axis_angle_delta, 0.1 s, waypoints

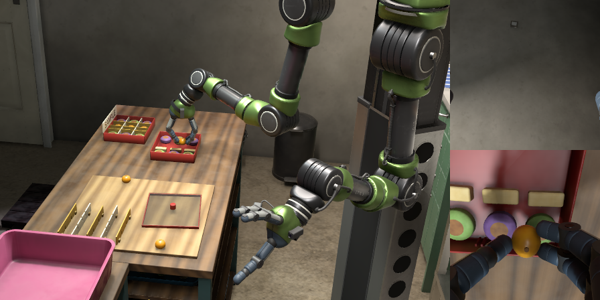R 313 -618 75, 0 1 -100, -95 33 0, 21, tips 0 -20 145, 12 19 146, -12 18 147. L 531 383 334, 94 34 0, 0 0 -100, 126, tips 0 75 145, 12 -74 147, -12 -74 147. Base. Camera 946 1251 1023, -35 -82 -45, -92 38 3

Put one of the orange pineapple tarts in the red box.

right position: -1.7 -5.9 -1.0; rotation: -0.05 0.00 -1.00 8.8; gripper: 0.7; thumb: 0.0 0.3 -0.1; index: 0.0 -0.1 0.0; middle: 0.0 -0.3 -0.1
left position: 0.0 0.0 0.0; rotation: 0.54 0.77 -0.34 0.5; index: 0.0 0.0 0.0; middle: 0.0 0.0 0.0
base: 0.0 0.0 0.0
